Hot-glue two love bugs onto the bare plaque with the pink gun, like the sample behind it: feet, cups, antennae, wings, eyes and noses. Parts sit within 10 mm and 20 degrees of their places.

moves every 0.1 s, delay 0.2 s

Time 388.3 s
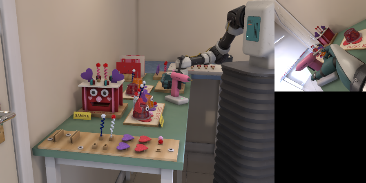C516 R544586603516507401402492484070t515489623i516603625m506545583r490541582l479539588e624566698

Rr500500498l501500498
R496497504503500500500t500510501i499490500m500500497r500500498l500501497
R488492518510500501500t500511501i499489500l500501497
R475484532517499502500t500514501i500489500r500500499
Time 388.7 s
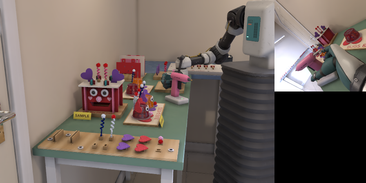C516 R544586603516507402402492484066t515491624i515600626m506544574r490540567l479538562e623565698

R462476541522498502500t500512500i500490500
R451470543523498501500t500512500i500488500
R441464546521498499500t500512500i500489500
R436462548519499496500t500511500i500488500
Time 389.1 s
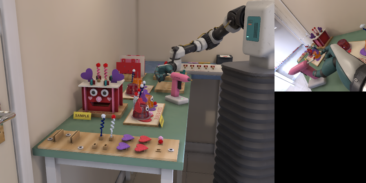C516 R534581616517528406402494481044t515506624i515586626m506544574r490540566l479539560e612546709

R439470549518501493500t500510500i500488500
R445482548519503491500t500509500i500489500
R449499547522502495500t500509500i500494500
R450512546525498502500t500502499i500495499
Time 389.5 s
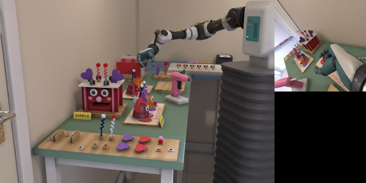C516 R508570637521553418402507480021t515520625i515569626m506543574r490540566l479539560e599537708

R448527546529493510500t501515496i502482495m500500498r500500498l500500498
R445540548532490516500t500504499i500494499m501500500r500501500l501500500
R449547546534489517500t501515497i502487496m500500498r500501498l500500498
R459548540534490514500t500496502i499510502m500500501r500500501l500500501
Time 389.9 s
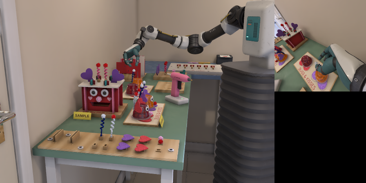C516 R490576655519576438403507479005t515530623i516557623m506544573r490540565l478539559e587550695

R475546524527492509500
R491546507516495505500
R501540495i499504501
R505531491
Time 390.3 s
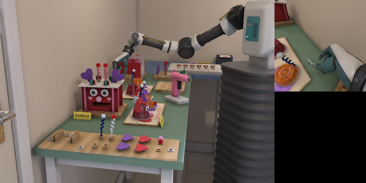C516 R475595670511595472405502469009t515529624i516563625m506544574r490540566l478539559e571554675

R503517493
R502507495501500501500
R502501498
hold
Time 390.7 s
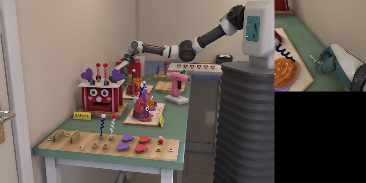C516 R476606668510596475405502468012t515528624i515566625m506544574r490540566l478539560e572557671

hold
R502499499t499505500i500495500
R502501499
Rt500505500i501495500
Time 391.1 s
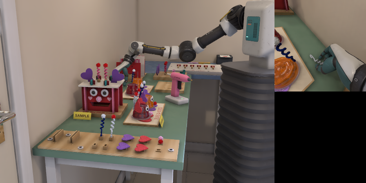C516 R476606668510597476405502468012t515528624i515565625m506544574r490540566l478539560e572558671

R502501499t500504500i501494500
Rt500504500
Rt500505500i500494500
Rt500501500
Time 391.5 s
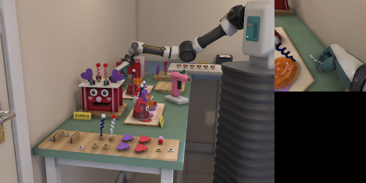C516 R476606668509597476405501468003t515534624i516560626m506544574r490540566l478539560e572558671

R503499499t501505498i501493497l501500499
R503488499t501510496i502489495m500500497r500500497l501500497
R502476497502498501500t501514495i502487495
R500471490507490506500t501512497i502490497m500500497r500500497l501500497
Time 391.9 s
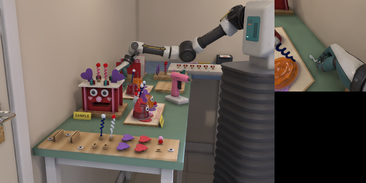C516 R476606667510597476405502468001t515534624i516557625m506544573r490540565l479539559e572558671

R499476479513481512500t501507498i501494498m500500497r500500497l501500497
R497477468521471520500t501505498i501495498m500500497
R496472462528465525500m500500497r500500497l500501498
R496458464535463529500m500500497r500501498
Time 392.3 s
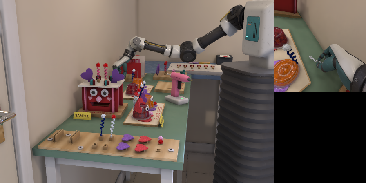C516 R475598663502599488412496453000t515535624i516557625m506544570r490540561l479539555e573559672

R498446469538465530500t501506499
R502437471536466532500
R506438468531465533500t502507498i501494498m500500499r499501499l500501499
R515458455522459532500t502508498i501493498m500501498
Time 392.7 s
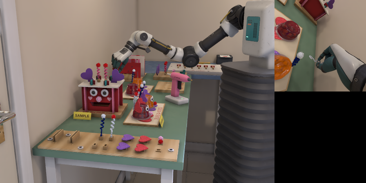C516 R472581652462590524445499417000t515535624i516557625m506544567r490541559l479540554e575565666

R523484440517453531500t501510497i501492497r500501498l500501499
R530518436519453527500t501510497i501490497m500501498l500501498
R532541441523459525500t502511496i502489496m500500498r500501498
R528550459524471519500t502512496i502489496
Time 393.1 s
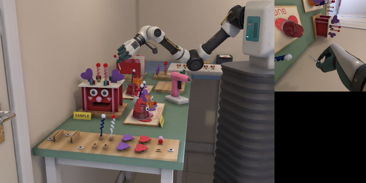C516 R476567634419557513493513401000t515536624i516556625m506545565r490542558l478541552e581570666

R520543477521482512500i502488496r500501499
R510526491513492506500t501510497i501490497
R504511497506497502500t501506498i501494498
Rt501505499i501496499m500500501r500500501l501500501
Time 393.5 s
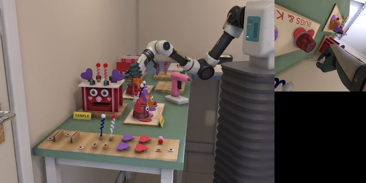C516 R485584619407536495521544413000t515536624i516556625m507545563r490543556l478542551e595582657

Rm500500502l501499501
Rr500499502l500499502
Ri500495498
hold
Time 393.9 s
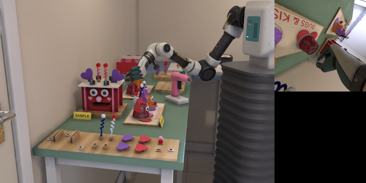C516 R485585619407535495522545413000t515536624i517557626m507545564r490543557l479541552e596583657

R500498499
hold
hold
hold
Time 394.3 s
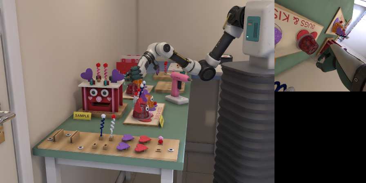C516 R485585619407535495522545413000t515536624i516556625m507545565r490542558l478541553e595583657

R502500499499499500500
R504505500497495500500
R507511501496491500500
R510509502497493500500
R511504501
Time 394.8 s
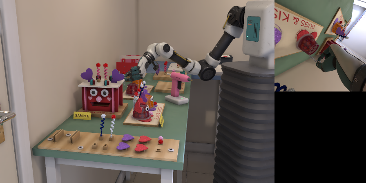C516 R486586618407535492524544413000t515536624i516556625m507545565r490542558l478541553e596582658

R508499499499499500500
R504498499
hold
hold
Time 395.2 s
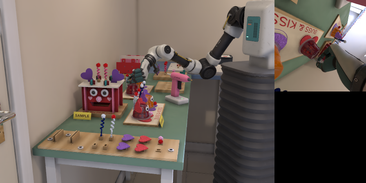C516 R489589619407535486529541413000t515536624i516556625m507545565r490542558l478541553e598582664

hold
hold
hold
hold
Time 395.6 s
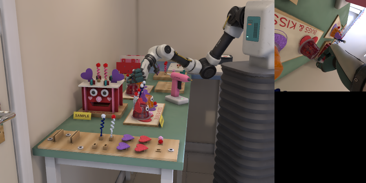C516 R489589619408535485529541413000t515536624i516556625m507545565r490542558l478541553e598581664

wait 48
R501498499
R501497499
hold
hold
R501497499
hold
hold
Rt500505498i501494498m500499501l501500500
Rt500506498i501492498
Rt500507498i502491497m500500499r499501499l500500499
Rt500509497i502490496m500501498r499501498
Rt500510497i502489496m500501498l500501498
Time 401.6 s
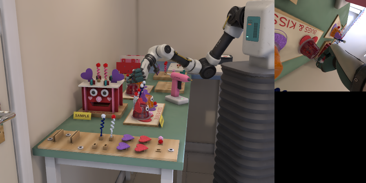C516 R489588619408535485529541413000t516536624i516556626m507544566r490542558l479541553e598581664

Rt500511496i501488495
Rm500500499
Rr500501499
Rt500509497i502490496
R502498499t500506498i501493498
R502499499t500504499i501495499
Rt499503499i500496499m500500501r500499501l501499501
Rt499502500i500497499m500499503r500499503l501499502
Rt499502500m500499504r500499503l501499503
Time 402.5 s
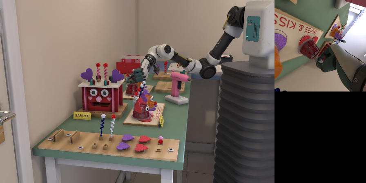C516 R489588619408535485529541413000t516537624i516556625m507545563r490543556l478542551e598581664

Rt500501499i501498499m500499504r500499503l500499503
Rt500501499i500499499m500500503r500499503l500499503
Rt500501500i500499500m500500501r500500501l500500501
Rt500501500i500499500m500500498r500501498l500501498
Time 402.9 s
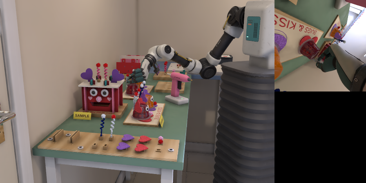C516 R489588619408535485529541413000t515535624i516556625m507544568r490542560l478540554e598581664

Rt500498500i500501500r500500498l500501498
Rt500496500i499504500r500500499
Rt500493500i499508500m500500501r500500501l501500501
Rt500495500m500500504r500500502l501498503
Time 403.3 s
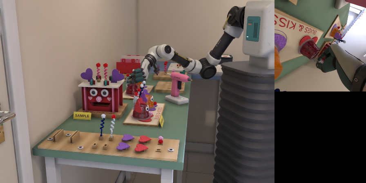C516 R489588619408535485529541413002t515534624i516557625m507544566r490542559l478541553e598581664

Rm500500505l501499504
Rm499500505r500500502l500499504
Rm499499503r500500502l500500503
Rm500500502r500500502
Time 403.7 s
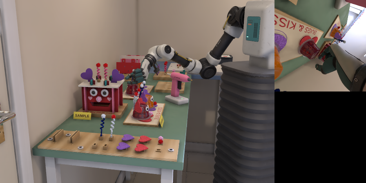C516 R489588619408535485529541413011t515528624i515565626m507544571r490542561l479539557e598581664

Rt500501500m500500502r500500502
Rr500500502
Rl500500501
Rr500499501
R506496500r500499501
R511492501l501500500
R518488502r500499501
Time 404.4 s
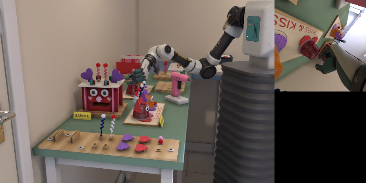C516 R489588619408535485529541413010t515529624i515565626m506543574r490541565l478539560e598581664

R522486502
R521487502
R517489501
R510493500
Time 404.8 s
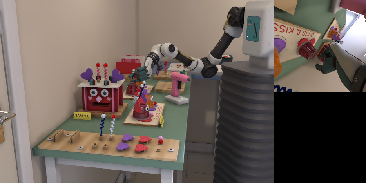C516 R494585620408535485529541413010t515529624i515565626m506543574r490540566l479539560e602581669

hold
R501498499
hold
hold
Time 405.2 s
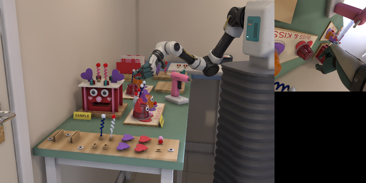C516 R499583620408535485529541413010t515529624i515565626m506543574r490540566l479539560e604580673

R500487504500499498500t500498500i500501500
R499475511499497494500
R498461521499495489500
R497458530500495484500
R495464537501495481500
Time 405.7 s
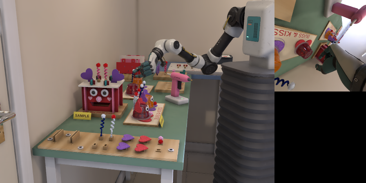C516 R499577623410539483533539414012t515528624i515566626m506543574r490540566l479539560e599571683

R493475540501495481500
R494488533499495484500
R497495524498496487500
R500499511499497492500
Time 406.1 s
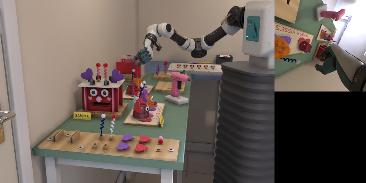C516 R497567635421557479545531416012t515527624i515566626m506543574r490540566l479539560e591554695

R501499503
hold
R501499499
hold
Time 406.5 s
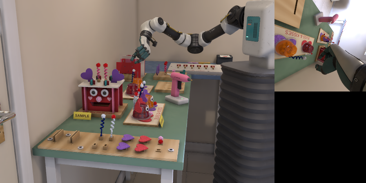C516 R496567641429566474552524418012t515527624i515566626m506543574r490540566l479539560e588550695

hold
B501501501
B507506509
B517517523
B528528538
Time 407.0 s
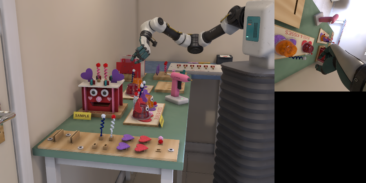C516 R496567641429566474552524418012t515527624i515566626m506543574r490540566l479539560e587550695

B535535547
B536536548
B531531541
B520520526
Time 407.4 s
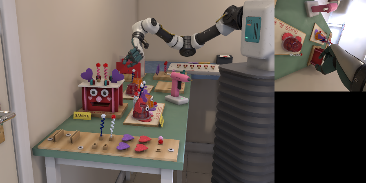C516 R485567609432566467561524424012t515527624i515566626m506543574r490540566l479539560e572551676

hold
hold
hold
hold
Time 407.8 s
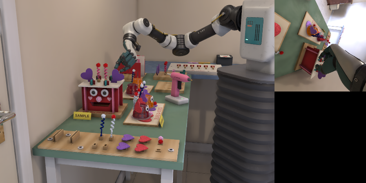C516 R480567589435566463565525428012t515527624i515566626m506543574r490540566l479539560e561549660

hold
hold
hold
hold
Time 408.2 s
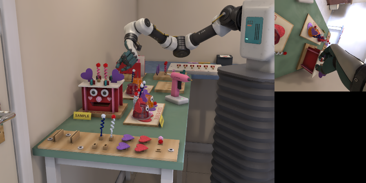C516 R480567591435566463565524428012t515527624i515566626m506543574r490540566l479539560e561550659

hold
hold
hold
R500509506501498496500
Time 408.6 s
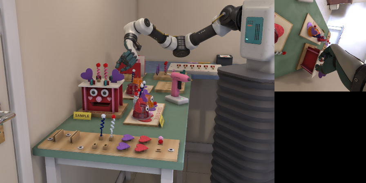C516 R480567591434566463565524428012t515527624i515566626m506543574r490540566l479539560e561550659

R498521515501497491500
R495535526502495485500
R493543533503494482500
R493546534503494481500
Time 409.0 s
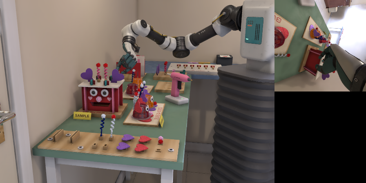C516 R480572594440571462569520430012t515527624i515566626m506543574r490540566l479539560e560551658

R494544532503494482500
R496534524502495486500
R499524517502496490500
R501512509502498495500
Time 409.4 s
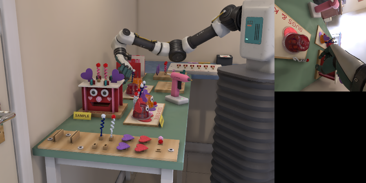C516 R477592608464584460578503437012t515527624i515566626m506543574r490540566l479539560e552554644

hold
hold
hold
hold
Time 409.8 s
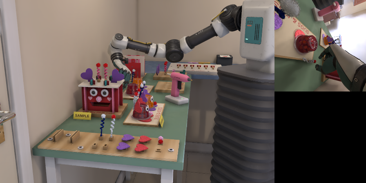C516 R477595610469586460579500439012t515527624i515566626m506543574r490540566l479539560e550553640

R499506494500499500500
R498513490500497500500
R497519485500495500500
R497518485500494500500
R498515487500495500500
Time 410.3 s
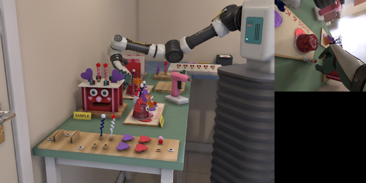C516 R477598609470586460580500440012t515527624i515566626m506543574r490540566l479539560e548554637

R499510491501497500500
R501504496
hold
hold
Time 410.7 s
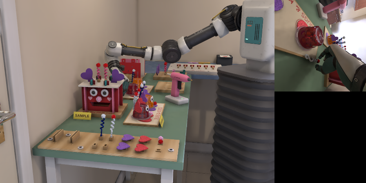C516 R475605604473587458584500445012t515527624i515566626m506543574r490540566l479539560e544552627

hold
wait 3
R503497499
hold
hold
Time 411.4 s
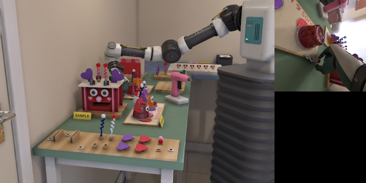C516 R475605604473587458584500445012t515527624i515566626m506543574r490540566l479539560e544552627

hold
Rt500505500i500495500
hold
Rt500505500i500494500
Rt500504500i500494500
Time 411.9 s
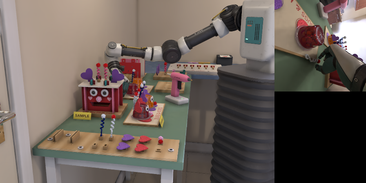C516 R475605604473587458584500445009t515529624i515564626m506543574r490540566l479539560e544552627

Rt500504500i501494500
Rt500501500i500497499
Rt501505498i501494497m500500499r500500499l500500499
Rt501510497i502490496m500500497r500500497l500500497
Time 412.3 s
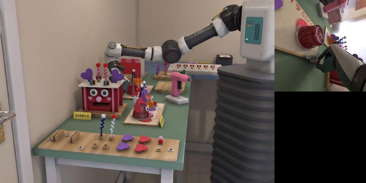C516 R475605604473587458584500445004t515533625i516559626m506543574r490540566l479539560e544552627

R502497500t501512496i502490496
R502491500m500500497r500500497l501500497
R502483500499499500500i501490497m500500497r500500497
R503480500m500500497r500500497l501501498
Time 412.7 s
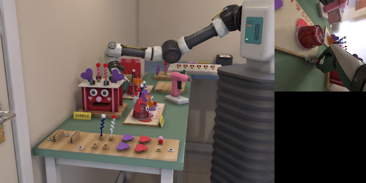C516 R475605604473587458584500445002t515533624i516557625m506543572r490540564l479539557e544552627

R503481500m500500497r500500497l500500498
R503488499
Rm500500497r500501497l500500498
hold
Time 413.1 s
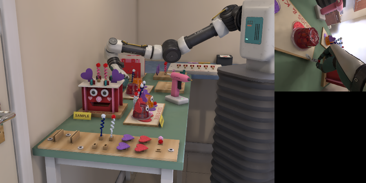C516 R476599604473586457584500446001t515535624i516557625m506544569r490540560l479540555e545552629

R502498500m500500497l500501498
hold
Rt502509497m500501497r499501499l500501499
R501497502501502501500
R498494513502509502500
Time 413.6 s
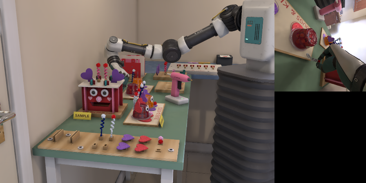C516 R476598604473586457584499446000t515535623i516556625m506544565r490541557l478541552e545552630

R495489526503518503500r500502499l500501499
R495481537505528503500
R498474539505535502500
R504472531505539500500
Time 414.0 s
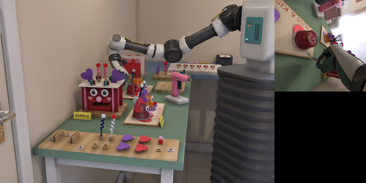C516 R473596610465587465575503434000t516536623i516556625m506545563r490542556l478542551e547553636

R507476520505541498500
R506486512504541496500
R501494509503541497500
R494501513502541500500
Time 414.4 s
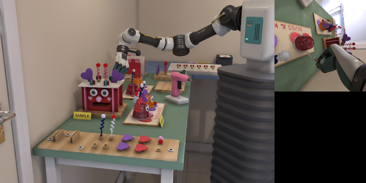C516 R474588623455589493533510406000t516536623i516556625m506545563r490543556l478542551e561548660

R489504517501541504500
R486505522500541507500
R485503525499541510500
R488502527499540512500
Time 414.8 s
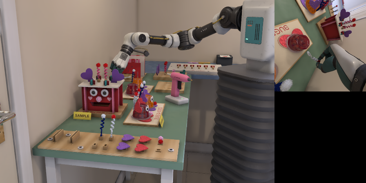C516 R471589631458588522474512404000t516536623i516556625m506545563r490543556l478542551e570542671

R493503526498540513500
R501504525497540512500
R507504526496541511500
R510504530496541509500
